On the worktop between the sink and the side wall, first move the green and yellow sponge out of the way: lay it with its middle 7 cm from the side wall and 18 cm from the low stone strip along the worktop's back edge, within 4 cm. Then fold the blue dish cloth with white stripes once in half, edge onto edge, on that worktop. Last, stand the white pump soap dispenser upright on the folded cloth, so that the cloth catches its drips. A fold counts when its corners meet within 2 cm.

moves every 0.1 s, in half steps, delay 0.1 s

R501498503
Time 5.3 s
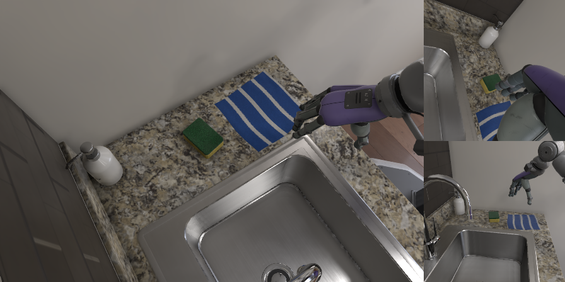C564 R549639322500600500403500523093t515490622i521603619m504605623r487605619l472601598e597605323

R489506507500494500500
R468520516503484499500
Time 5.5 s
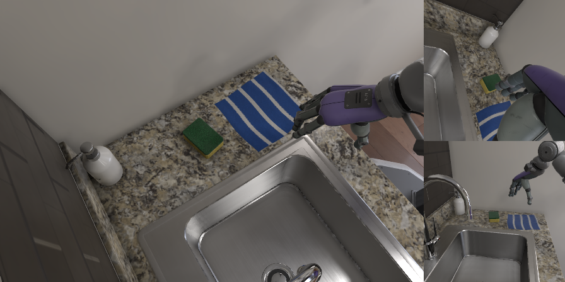C564 R549640322500600500403500523093t515490622i521603619m504605623r487605619l472601598e597605323

R443536527505472499500
R422546536507460500500
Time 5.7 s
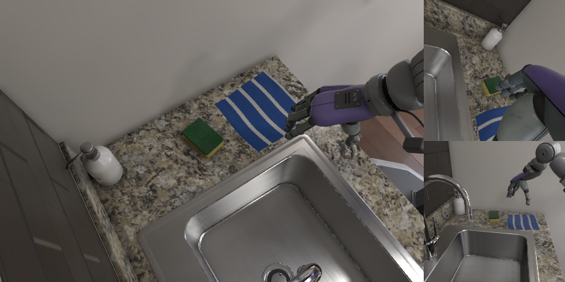C564 R545642324501600501401501515093t515490622i521603619m504605623r487605619l472602598e594606325

R411552541506454501500t500503501i500498501m500499500r500498500l500499501
R408556544508454502500t500514502i500494502m500496501r500497500l500498501
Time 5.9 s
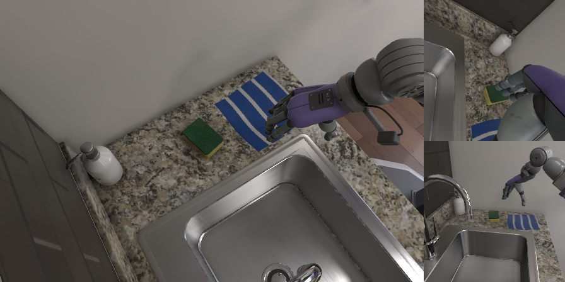C564 R536648328501600504400501500093t515490622i521603619m504605623r487605619l472602598e587609330

R405556544508454502500t500503500i500498501m500497500
R405558544507452504500t500509501i500496501m500497500r500497500l500498501
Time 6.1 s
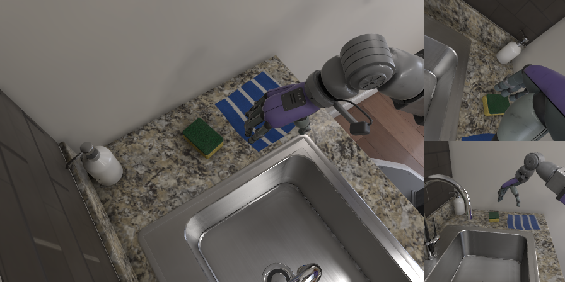C564 R526654332500600507401501484089t515497623i521600620m504603623r488603620l472600599e578613336

R405558544507452504500t501519500i500490502m500493500
R408556544508452507500t500498499i500499500m500499500l500500501
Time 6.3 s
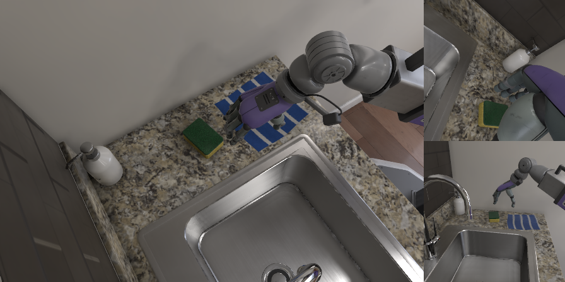C564 R516660336498600509406501467086t515499623i521599621m504601623r488601620l472599600e567618342

R410554540508454507500t500496499i500501500m500499500r500499500l500499501
R415550539506456506500t500488498i500505499r500499500
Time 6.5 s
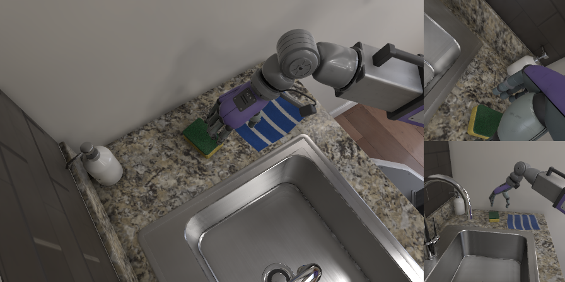C564 R506666341494599511413500451077t515505623i521595621m504599623r488601620l472599600e557622348

R430544533504464505500t500494499
R444534530504470505500
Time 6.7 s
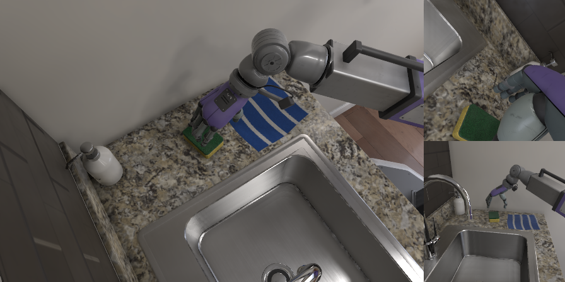C564 R497671344491599512421501438085t515498622i521598621m504599623r488600620l472598600e547627354

R464522518502480504500
hold
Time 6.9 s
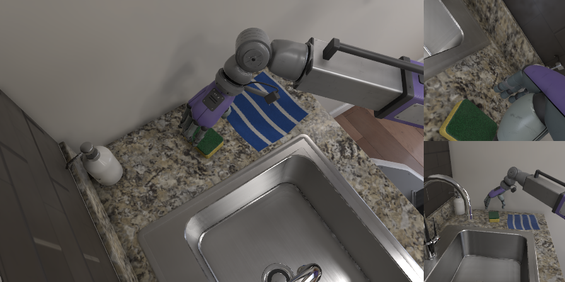C564 R491675347489599512428500431087t515496622i521599621m504599623r488600620l472598600e540630358

hold
hold
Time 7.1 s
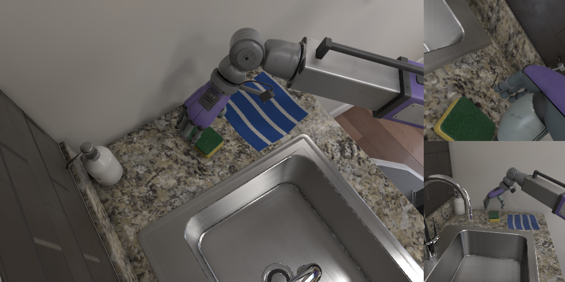C564 R490676348488599512429500429088t515496622i521599621m504599623r488600620l472598600e537631360

hold
R502498501
hold
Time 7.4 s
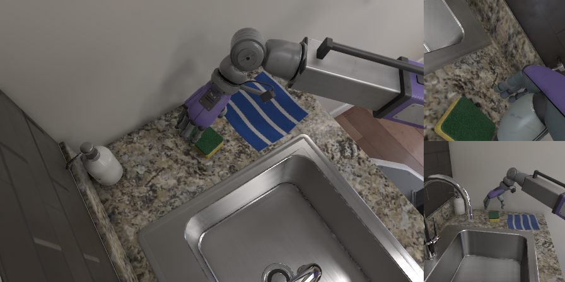C564 R490676347488599512429500430088t515496622i521599621m504599623r488600620l472598600e538631360

R503496502
hold
hold
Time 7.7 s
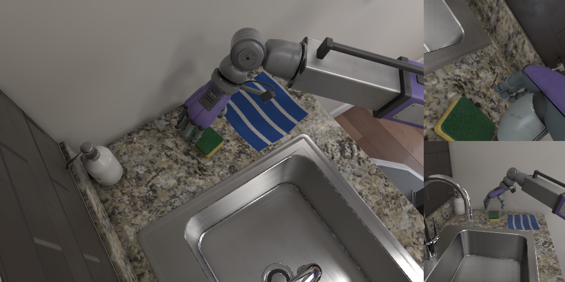C564 R490675348488599512429500430088t515496622i521599621m504599623r488600620l472598600e538631360

hold
R499524506m500501500
R495550509t500505501i500497501m500499500r500497500l500498501
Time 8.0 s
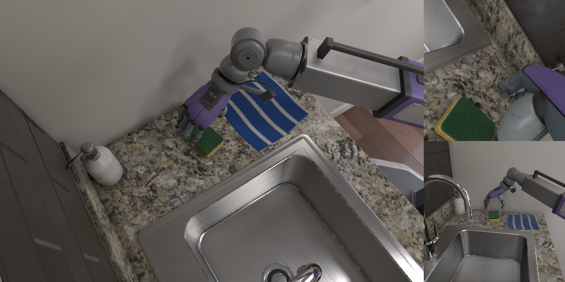C564 R490675348488599512429500430088t515496622i521599621m504599623r488600620l472598600e538631360

R495564509t500501500i500499501r500499500l500499500
R496566507500502500500t500504500i500496501m500496500r500496500l500497501
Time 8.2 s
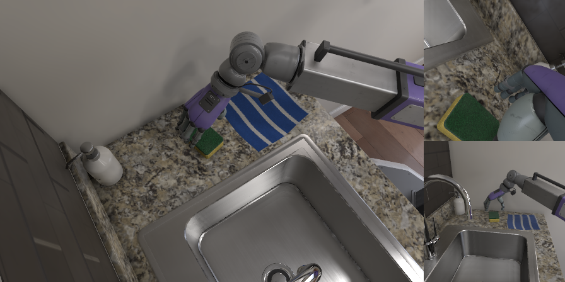C564 R490681348488599512429500430087t515497622i521598621m504599623r488599620l472598601e537635360

R500556504m500496500l500498501
R501540503t500501500m500500499
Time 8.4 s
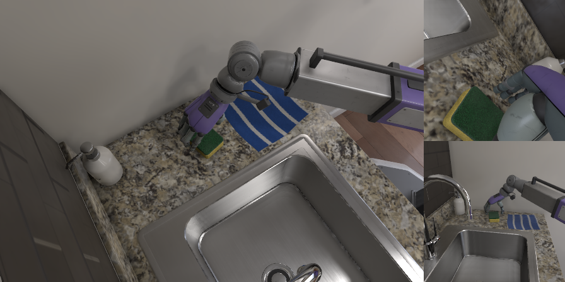C564 R489688349488599512429500430084t515499622i521597621m504598623r488597620l472596601e537641361

R502520501t500506500i500496501m500499500
Rt500499500i500501500m500501500l500503499
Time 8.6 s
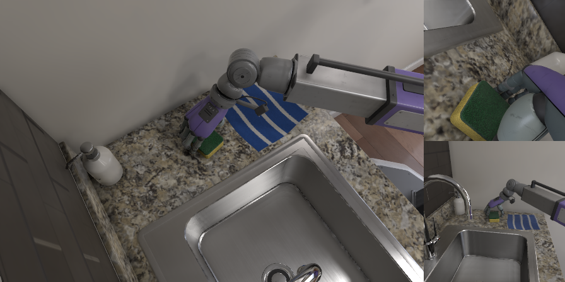C564 R489693349488599512428500430080t515500622i521594622m504596623r488595620l472595602e537646361

Rt500504500i500499500m500498500l501500500
Rt500499499i500499500l500499500
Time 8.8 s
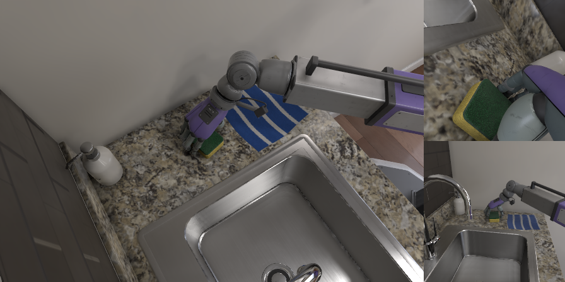C564 R489694349488599512428500430077t515503622i521593622m504596623r488595620l472595602e537646361

Rt500503500i500495501m500495500r500496500l500495502
Rt500506500i500492501m500493500r500493500l500493503
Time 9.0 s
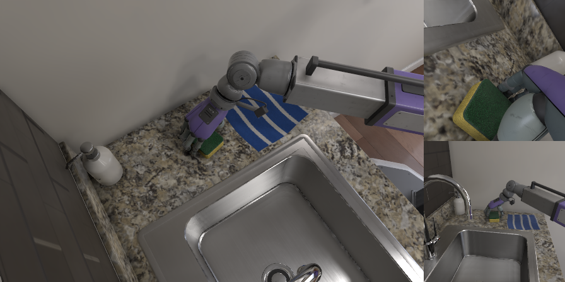C564 R489693349488599512428500430076t515503622i521593622m504595623r488595620l472595602e537646361

Rt500509500i500490501m500490500r500490500l500495502
Rt500509500i500493500m500489500r500489500l500495502
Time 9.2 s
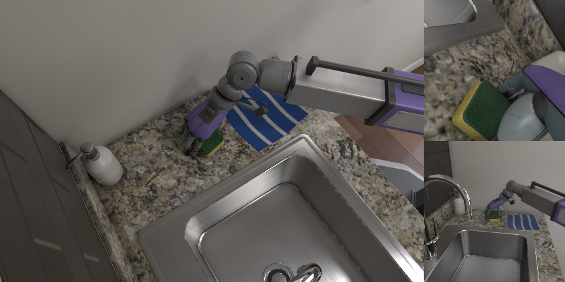C564 R489693349488599512428500430071t515505622i521589623m504592623r488592620l472592603e537646361

Rt500508500i500495500m500489500r500490500l500494502
Rt500507500i500495500m500495500r500496500l500496501
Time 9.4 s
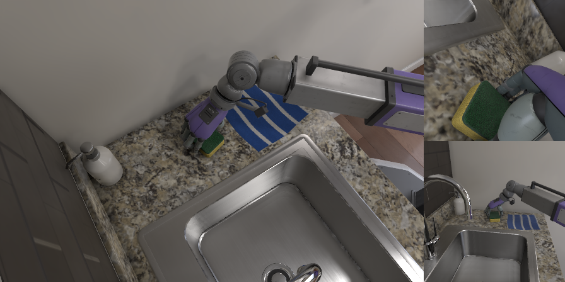C564 R489693349488599512428500430061t515509622i521584623m504585623r488585620l472589604e537646361

Ri500498500m500499500r500496500l500496501
Rt500502499i500495500m500498499r500494500l500494501
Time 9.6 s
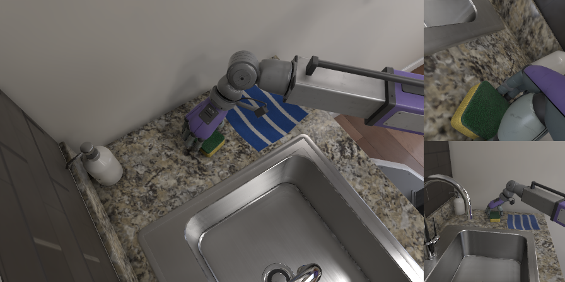C564 R489693349488599512428500430056t516511623i521582623m504581623r488581620l472585606e537646361

Rt500507499i500492500m500496499r500493500l500492502
Rt500511498i500490499m500494499r500493500l500493501
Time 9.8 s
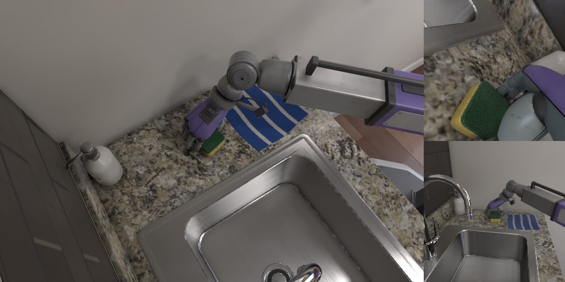C564 R489693349488599512428500430055t516511622i521582623m504582623r488580620l472582606e537646361

Rt500512499i500491500m500494500r500494499l500495501
Rt500512499i500492500m500495500r500494499l500496501
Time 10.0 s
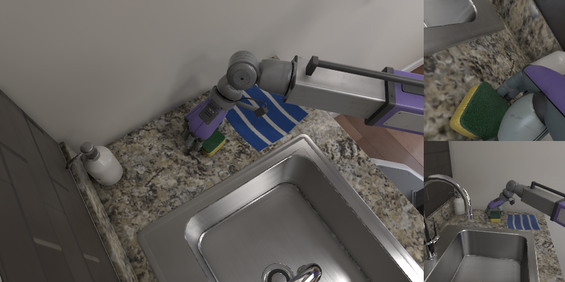C564 R489693349488599512428500430051t516512622i521577623m504579622r488577620l472577607e537646361

Rt500511499i500493500m500495500l500497500
Rt500513498i500492499m500495499r500494500l500496500
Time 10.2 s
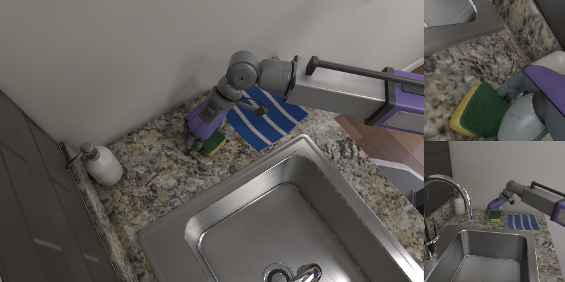C564 R489693349488599512428500430047t516514622i521575623m504576623r487575620l472575608e537646361

R502494501t499509499i500494500m500495500r500493500l500496500
R497472501t499506499i500495500l500496500
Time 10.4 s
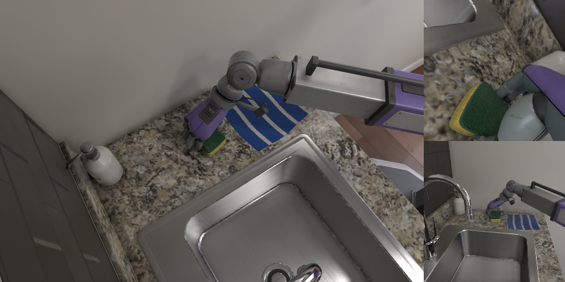C564 R489693349488599512428500430044t516515622i521574623m504575623r487573620l472573608e537646361

R488448500500502500500t499505499i500497499m500497500
R461436500500504500500i500496499r500494499l501497500
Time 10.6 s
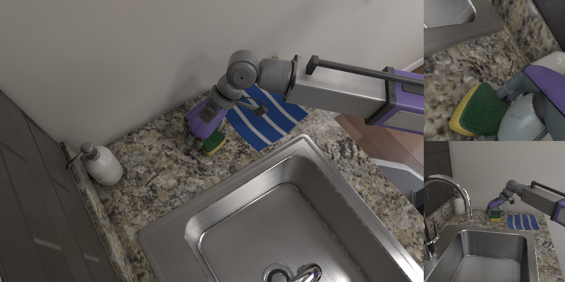C564 R489692349488599512428500430043t516515622i521573623m504573623r487571620l472570608e536645361

R434438499499506502500
R410458499499506502500t498505500m500497500
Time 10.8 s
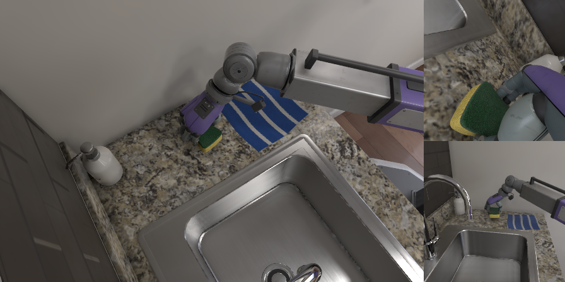C564 R485685349489599513427500431043t517514622i521573623m504573623r487570620l472569608e533639361

R402480498
R399504499502504501500t498505499m500498500l500499500
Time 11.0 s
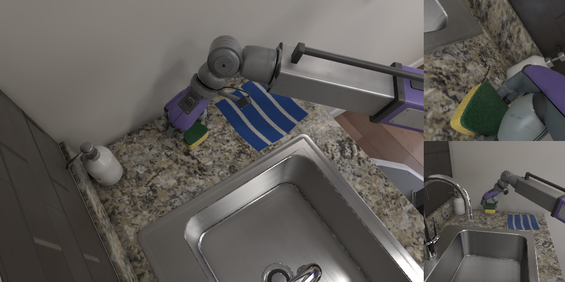C564 R476680349489599512426500433043t517514622i521573623m504573623r487569620l473568608e524635360

R406522499502506501500i500497500
R429542498499506502500t499506499
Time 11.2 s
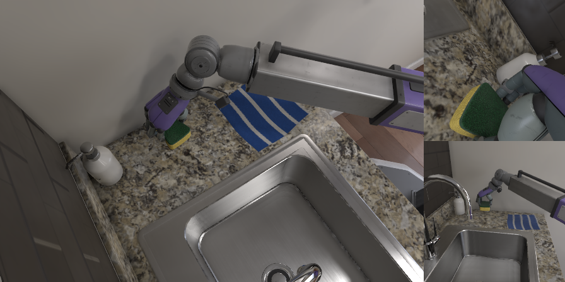C564 R465680349489599513425500434045t516512623i521572623m504572623r487568620l473568608e513634360

R453554498499504502500
R477552500
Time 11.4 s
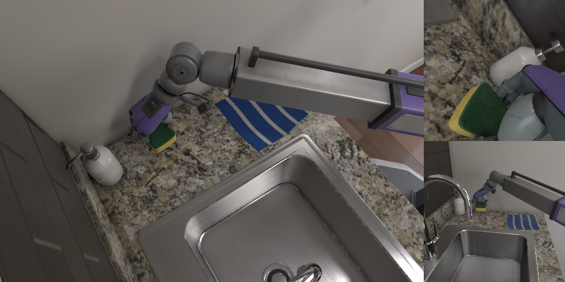C564 R456685348490599513424501435044t517513623i521573623m504572623r487568620l472568608e505638359

R493538500501502503500i500497500
R502520501t498502499i500502500m500504500r500503500l499506500
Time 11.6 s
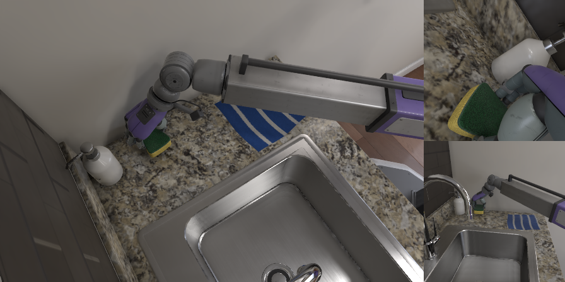C564 R453691348490599513423500436044t517513623i521573623m504572623r487568620l472568608e502643359

Rt498496500i500511500m500512500r500514501l499515498
Rt498492499i500516499m500517499r501518500l500516498
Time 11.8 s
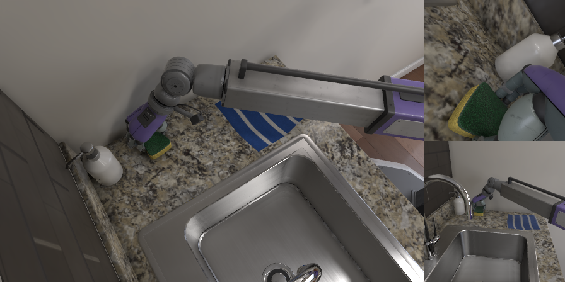C564 R453693348489598513423500437046t517513623i521574623m504573623r487569620l472569608e503646359

Rt498492499i500514499m500515499r501517499l500516496
Rt499494499i500510499r501514498l501510497
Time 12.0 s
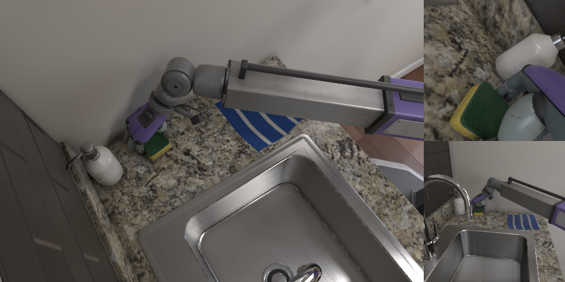C564 R453693348489598513423500437059t516509623i521583623m504583623r487581621l472580607e503646359

Rt500498500i500503500m500503500r500507499l500507498
Rr500502500l501502500
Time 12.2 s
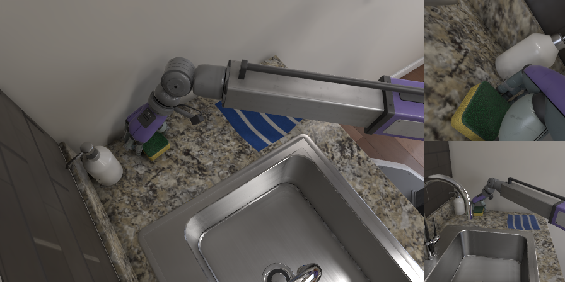C564 R453693348489598513423500437072t515504622i521591622m504591623r488590620l472588604e503646359

Rl500501500
Rl500501500
